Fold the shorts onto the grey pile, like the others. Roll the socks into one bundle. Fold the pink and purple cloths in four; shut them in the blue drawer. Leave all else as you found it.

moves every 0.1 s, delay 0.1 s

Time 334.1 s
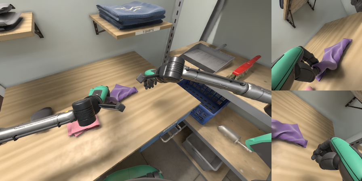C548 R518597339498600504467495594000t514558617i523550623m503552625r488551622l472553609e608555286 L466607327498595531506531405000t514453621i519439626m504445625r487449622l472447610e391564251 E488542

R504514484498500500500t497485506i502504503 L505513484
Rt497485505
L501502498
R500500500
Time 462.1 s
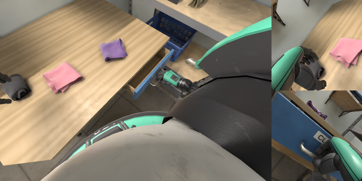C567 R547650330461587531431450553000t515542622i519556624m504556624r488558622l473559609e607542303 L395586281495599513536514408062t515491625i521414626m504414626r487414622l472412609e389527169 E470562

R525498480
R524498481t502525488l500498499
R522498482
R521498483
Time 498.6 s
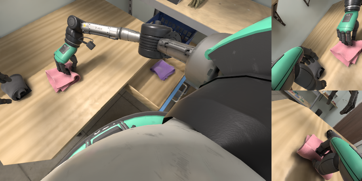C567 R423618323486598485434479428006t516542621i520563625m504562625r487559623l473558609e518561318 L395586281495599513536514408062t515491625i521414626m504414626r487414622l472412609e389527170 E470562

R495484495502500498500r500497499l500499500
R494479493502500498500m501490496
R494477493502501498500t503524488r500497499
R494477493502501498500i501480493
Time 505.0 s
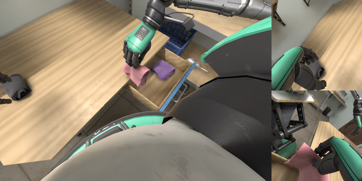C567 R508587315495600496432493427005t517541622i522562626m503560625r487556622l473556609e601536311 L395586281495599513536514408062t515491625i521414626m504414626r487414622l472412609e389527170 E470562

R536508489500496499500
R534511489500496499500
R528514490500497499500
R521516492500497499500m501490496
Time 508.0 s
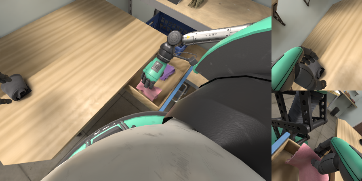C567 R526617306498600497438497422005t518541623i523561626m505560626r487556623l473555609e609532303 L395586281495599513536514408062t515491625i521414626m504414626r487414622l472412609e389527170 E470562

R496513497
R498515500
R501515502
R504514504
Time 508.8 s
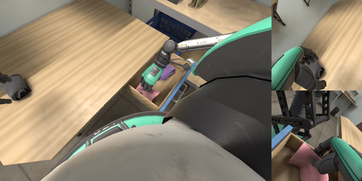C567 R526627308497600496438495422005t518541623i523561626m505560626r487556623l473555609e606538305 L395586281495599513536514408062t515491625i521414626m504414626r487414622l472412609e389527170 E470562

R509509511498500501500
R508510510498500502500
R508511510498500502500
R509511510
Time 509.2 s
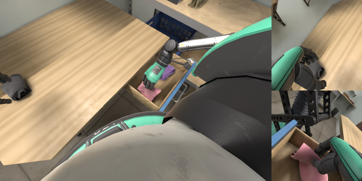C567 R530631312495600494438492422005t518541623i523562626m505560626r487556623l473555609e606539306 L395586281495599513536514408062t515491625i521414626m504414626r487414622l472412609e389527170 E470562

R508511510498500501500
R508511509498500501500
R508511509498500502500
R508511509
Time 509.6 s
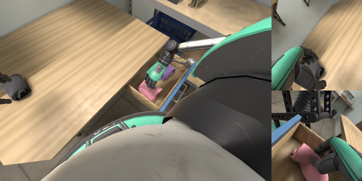C567 R533636316493599491438489422005t518541622i523562626m505560626r487556623l473555609e604541307 L395586281495599513536514408062t515491625i521414626m504414626r487414622l472412609e389527170 E470562

R508512510498500501500
R507512510498500501500
R508512510498500502500
R507511509r500497499e494506505
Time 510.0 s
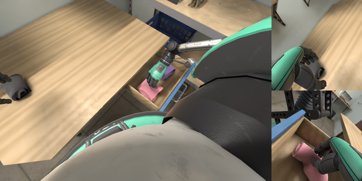C567 R536641320491599489438486423005t518541622i523562626m505560626r487556623l473555609e603545308 L395586281495599513536514408062t515491625i521414626m504414626r487414622l472412609e389527170 E470562

R508512509499500501500
R506512508498500502500i497478491
R507513507
R505512507498500502500
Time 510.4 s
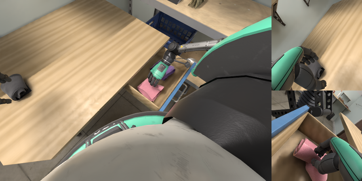C567 R539646324488598486439482423004t518541622i524562626m505560626r487556623l473555609e600548309 L395586281495599513536514408062t515491625i521414626m504414626r487414622l472412609e389527170 E470562

R505509505
R503506503
R502503502
hold
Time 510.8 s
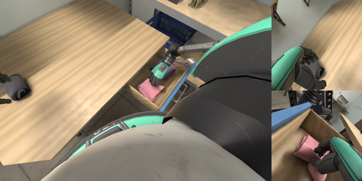C567 R541650325487598484439480424004t519541622i524562626m505560626r487556623l473555609e598551310 L395586281495599513536514408062t515491625i521414626m504414626r487414622l472412609e389527170 E470562

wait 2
Rt500525488i496480492m500489495
R500499500t499513495i496487495m499493497r501500499l499503500
Rt497496501i497497499m499501499r501506499l500507500
R500499500t497490502i498501499m500503499r501507499l500507500
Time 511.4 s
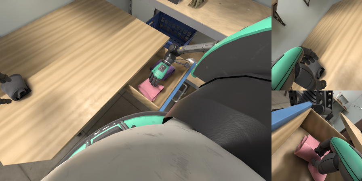C567 R541650326487598484439480423005t518541623i523562626m504560626r487556623l473555609e598551310 L395586281495599513536514408062t515491625i521414626m504414626r487414622l472412609e389527170 E470562

R500499500t497490502r500507499l500507500
Rt498492501r500503499l500505500
Rt498495500r500501500
Rt500499500
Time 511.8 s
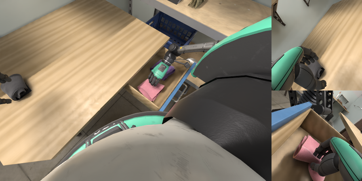C567 R541650326487598484439480423018t515530625i521563625m504563625r487564621l473564609e598551310 L395586281495599513536514408062t515491625i521414626m504414626r487414622l472412609e389527170 E470562

Rt500498500i500504500m500504500r500504500l500504500
R500499500
hold
hold
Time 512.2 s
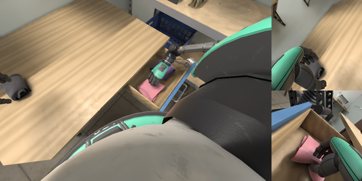C567 R541650326487598484439480423023t515527625i521566625m504566625r487566621l473568609e598550310 L395586281495599513536514408062t515491625i521414626m504414626r487414622l472412609e389527170 E470562

Rt500496500i500504500m500504500r500504500l500505500
R500499500
hold
hold
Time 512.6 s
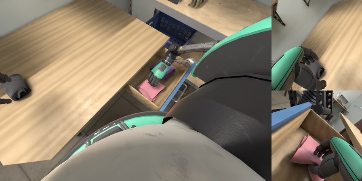C567 R541649326487598484439480423032t515523625i521571625m504570625r487571621l473574609e598550310 L395586281495599513536514408062t515491625i521414626m504414626r487414622l472412609e389527170 E470562

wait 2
Rt500495500i500504500m500505500r500504500l500504500
R500499499
Rr500504500
hold
Ri500501500
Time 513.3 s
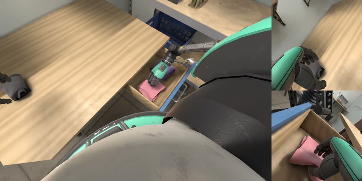C567 R541649326487598484439480423041t514519625i521574625m504575625r487575621l473577609e598550310 L395586281495599513536514408062t515491625i521414626m504414626r487414622l472412609e389527170 E470562

hold
Rt501498500i500502500m500502500r500502500l499502500
R500499500i500502500
R500496501t500496500i500504500m500504500r500503500l500504500
R501491501
R502486502t500497500i500503500m500503500r500503500l500503500
R502482502
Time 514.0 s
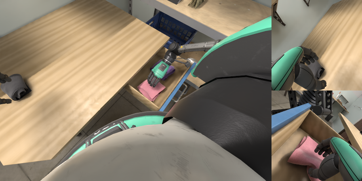C567 R541647326487598484439480424049t515515625i521579625m504579625r487579621l473581609e599549310 L395586281495599513536514408062t515491625i521414626m504414626r487414622l472412609e389527170 E470562

R502477503t500500499i501500500m500499500r500501500l500500501
R502470503i500499500m500499500l500499500
R504465504499502501500t500501500i500499500r500496500l500496500
R508464503498506501500t500507500i500497500m500499500
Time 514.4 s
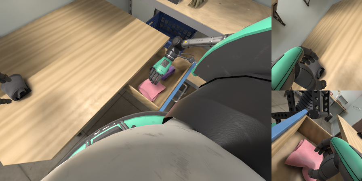C567 R542638327487598485439480423050t515514624i521580625m504579625r487581621l473582609e602544308 L395586281495599513536514408062t515491625i521414626m504414626r487414622l472412609e389527170 E470562

R511465503497510502500t500502500i500498500m500498500r500498500l500499500
R513467501497513503500t500504500i500495500m500495500r500496500l500496500
R510475500497511503500t500502500m500495500
R505487499i500498500m500499500
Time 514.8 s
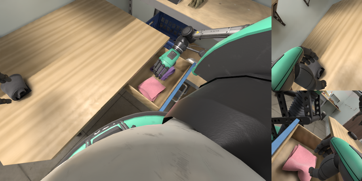C567 R545624328483597484431476432044t515518624i521577625m504577625r487577621l473579609e608534303 L395586281495599513536514408062t515491625i521414626m504414626r487414622l472412609e389527170 E470562

Rt501513498i500494499m500498499
Rt500501500i500499500m500499500
Rt500504500i500497500m500498500
Rt499494501i500502501
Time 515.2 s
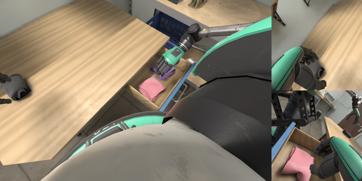C567 R547621328481597483428474436031t516526623i521571625m504574625r487574621l473576609e610531301 L395586281495599513536514408062t515491625i521414626m504414626r487414622l472412609e389527170 E470562

Ri500501500
R500502499t500498500i500499500m500498500r500498500l500498500
R499506498501500499500i500499500
R498514495502499498500t500505500i500495500m500496500r500495500l500495500
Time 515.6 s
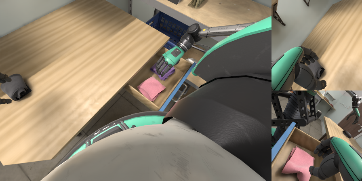C567 R546621328481597483428474436036t515521624i521572625m504572625r487573621l473575609e610531302 L395586281495599513536514408062t515491625i521414626m504414626r487414622l472412609e389527170 E470562

R497522492504499496500m500496500r500495500l500495500
R497528492505498495500t500509500i500494500m500496500r500495500l500495500
R497531494505498494500t500504500i500495500m500496500r500495500l500495500
R498532496505498494500t500504500i500494500m500496500r500495500l500495500
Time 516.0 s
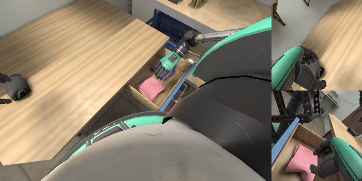C567 R546629325486598487428481434025t515527624i521567626m504568625r487568621l473570609e609534303 L395586281495599513536514408062t515491625i521414626m504414626r487414622l472412609e389527170 E470562

R499532498504499495500t500503500m500496500r500495500l500495500
R500527499504500497500m500496500
R500519499503500498500i500498499m499500500
R500512499t501508497i500494498m500498499
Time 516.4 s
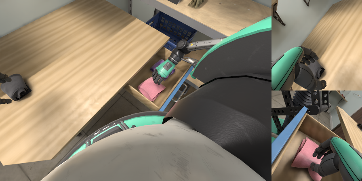C567 R545642324493599492428489432015t515532624i521561626m504563625r487562621l473564609e606540305 L395586281495599513536514408062t515491625i521414626m504414626r487414622l472412609e389527170 E470562

R500510500501500499500t500501500i500499500m499500500
R500510500t500505499i500498500m500498500r500495500l500496500
R500510500t500509498i500496499m500497500l500495500
R500509500t499498501i500502501m500499501r500501500l500501500
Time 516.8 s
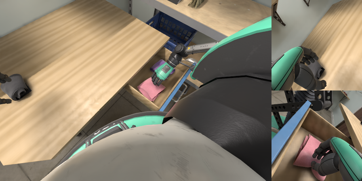C567 R546647324494600494428492431010t516535623i521558625m504562625r487560622l473562609e605542306 L395586281495599513536514408062t515491625i521414626m504414626r487414622l472412609e389527170 E470562

R500508500t500498501i500501501r500499500l500499500
R500506500t500501500i500499500m500499500r500497500l500497500
R500504500t500502499r500495500l500495500
R500502500t500501500l500496500
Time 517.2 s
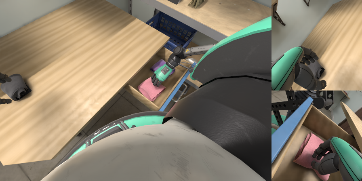C567 R546650324494600494428492431007t515537624i521557625m504561626r487557622l473559609e604545306 L395586281495599513536514408062t515491625i521414626m504414626r487414622l472412609e389527170 E470562

R500501500t500499501i500500501r500498500
Rt500498501
Rr500499500
Rm500499500r500498500l500499500
R500499500
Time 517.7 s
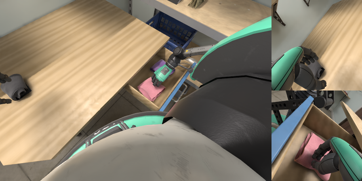C567 R546651324494600494428492431006t515537624i521556626m504559625r487553622l473555609e604545306 L395586281495599513536514408062t515491625i521414626m504414626r487414622l472412609e389527170 E470562

R500495500
R500490500l500499500
R500484500
R500479500
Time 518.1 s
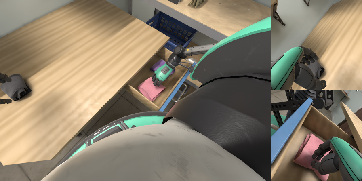C567 R545647324494600494428492431006t515537624i521556626m504559625r487552622l473554609e605543306 L395586281495599513536514408062t515491625i521414626m504414626r487414622l472412609e389527170 E470562

R500474500t500496500i500505499m500502500r500508500l500508500
R501470500499500501500t500497500
R502467502497502503500t500496500i500505500m500503500r500508500
R505465504495504506500t500497500i500503500r500505500l500505500
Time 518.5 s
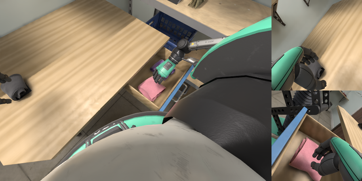C567 R546637324493600494428491432011t515534624i521560625m504560625r487559622l473561609e607538304 L395586281495599513536514408062t515491625i521414626m504414626r487414622l472412609e389527170 E470562

R508465505493507507500t500497500i500503500m500503500r500505500l500505500
R510468505494508507500i500502500r500503500
R507480503496506505500
R503492501
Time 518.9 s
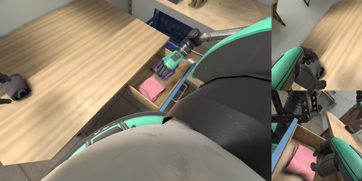C567 R548624326484598487423479440017t515531624i521563625m504564625r487564622l473566609e610530300 L395586281495599513536514408062t515491625i521414626m504414626r487414622l472412609e389527170 E470562

hold
hold
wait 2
R500501499
hold
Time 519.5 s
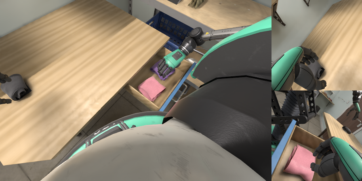C567 R548623326482598487423478441018t515531624i521563625m504564625r487564622l473566609e611528300 L395586281495599513536514408062t515491625i521414626m504414626r487414622l472412609e389527170 E470562

hold
hold
R503497500499502501500t500499500i500501500
R506494499499505502500t500497500i500502500m500502500r500502500l500502500
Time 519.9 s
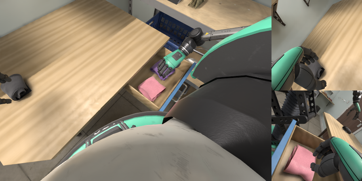C567 R548624326482597487423478441018t515531624i521563625m504564625r487564622l473566609e611529300 L395586281495599513536514408062t515491625i521414626m504414626r487414622l472412609e389527170 E470562

R511490497498510503500
R514487495498513505500t500497500i500503500m500503500r500503500l500503500e509483483
R517487493497515506500e509482481
R519489492497516506500t500498500r500502500e507482482
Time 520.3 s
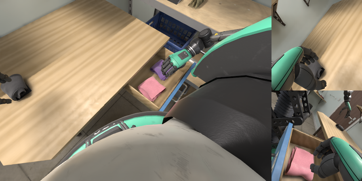C567 R553619325475596487416472453024t515527624i521566625m504566625r487567622l473569609e613524296 L395586281495599513536514408062t515491625i521414626m504414626r487414622l472412609e389527170 E470562

R521494490497517505500
R521496490498517505500i500501500m500501500r500501500l499501500
R522497489499517505500
R523498488499517505500t500499500i500501500m500502500r500501500l500501500
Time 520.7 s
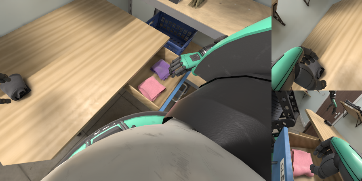C567 R561616321466593491410464475026t515526624i521568625m504568625r487568622l473570609e616516289 L395586281495599513536514408062t515491625i521414626m504414626r487414622l472412609e389527169 E470562

R522499486500517505500l500501500
R521500485500517505500
R520501483500517504500
R520501482500517503500t500499500i500501500r500501500l500501500
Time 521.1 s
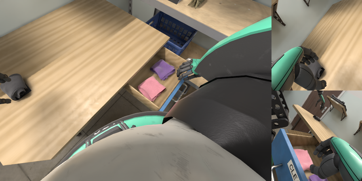C567 R570616315458591501409458500028t515525624i521568625m504569625r487569622l473571609e617510280 L395586281495599513536514408062t515491625i521414626m504414626r487414622l472412609e389527170 E470562

R520502481500517502500
R520503480500518502500
R519505480501518503500
R518506481501517503500t500499500i500501500m500501500e504502481
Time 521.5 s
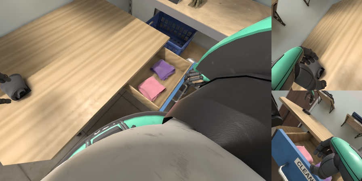C567 R577617309456589510413455520029t515525624i521569625m504569625r487570622l473572609e618508275 L395586281495599513536514408062t515491625i521414626m504414626r487414622l472412609e389527170 E470562

R517507483501517503500
R515509484500517502500
R513517485500516502500
R510524487500515501500
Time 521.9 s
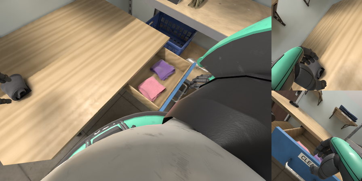C567 R585622302457587523423451541031t515524624i521570625m504570625r487570622l473572609e620512267 L395586281495599513536514408062t515491625i521414626m504414626r487414622l472412609e389527170 E470562

R506527491501512501500e502522518
R503527494500510501500e495525552
R501528497500508500500e488530567
R496529502500505499500e485535557
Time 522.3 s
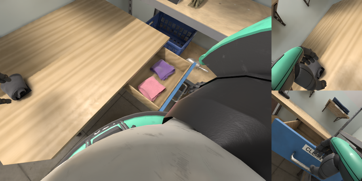C567 R586631299459586529431449551031t515524624i521570625m504570625r487570622l473572609e620519276 L395586281495599513536514408062t515491625i521414626m504414626r487414622l472412609e389527170 E470562

R491527506e486532537
R489519507e491522520
R491512505e495513510
R495505503
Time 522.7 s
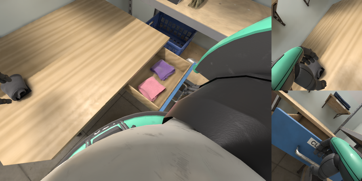C567 R584641301460586531432450553031t515524624i521570625m504570625r487570622l473572609e615531293 L395586281495599513536514408062t515491625i521414626m504414626r487414622l472412609e389527170 E470562

hold
hold
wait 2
R497506503
R494513505
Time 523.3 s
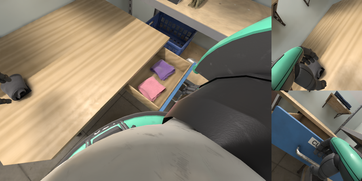C567 R583641302461587531432450553031t515524624i521570625m504570625r487570622l473572609e614532294 L395586281495599513536514408062t515491625i521414626m504414626r487414622l472412609e389527170 E470562

R492517506
R493516506t500501500i500499500m500499500r500499500l500499500e493516508
R494513505t501503500e496514503
R496510503t500501500
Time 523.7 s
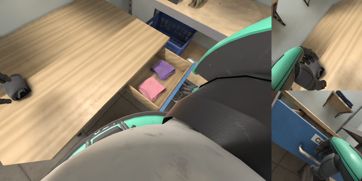C567 R580647304460586531432450553031t515524624i521570625m504570625r487570622l473572609e611539298 L395586281495599513536514408062t515491625i521414626m504414626r487414622l472412609e389527170 E470562

R497506502t501503500i500499500m500499500
Rt500499500
hold
R500499500t500501500i500499500m500497500r500497500l500497500
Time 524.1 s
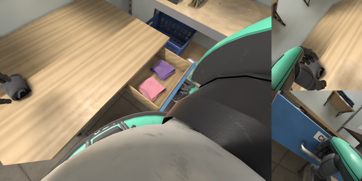C567 R579650305460587531432450553027t515527624i521569625m504569625r487569622l473571609e610542298 L395586281495599513536514408062t515491625i521414626m504414626r487414622l472412609e389527170 E470562

Rt500503500i500496500m500495500r500495500l500495500
Rm500495500r500495500l500495500
Rt500503500i500496500m500495500r500495500l500495500
Rt500503500i500496500m500495500r500495500l500495500
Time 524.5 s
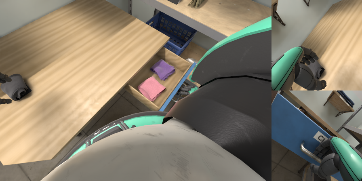C567 R579650305461587531432450553022t515528624i521565625m504564625r487565622l473567609e610541298 L395586281495599513536514408062t515491625i521414626m504414626r487414622l472412609e389527170 E470562

Ri500496500m500495500r500495500l500495500
Rt500503500i500496500m500495500r500494500l500495500
Rt500503500i500496500m500495500r500499500l500495500
Rt500503500i500496500m500495500l500495500
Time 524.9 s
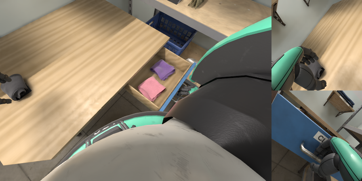C567 R579650305461587531432450553013t515531624i521561625m504558625r487560622l473561609e610541298 L395586281495599513536514408062t515491625i521414626m504414626r487414622l472412609e389527170 E470562

Rt500503500i500496500m500499499l500494500
Rt500503500i500495500m500500499l500500499
Rt500504500i499500500l500501499
Ri500501500
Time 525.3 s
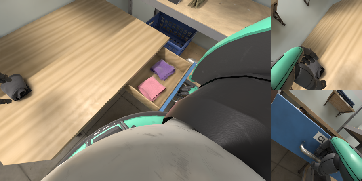C567 R579650305461587531431450553007t515535624i521557626m504556625r487560622l472557610e611541298 L395586281495599513536514408062t515491625i521414626m504414626r487414622l472412609e389527170 E470562

Rt500504500
hold
Rt499503501
Rt499504501
Rt500505498i500496498m501498499r501498499
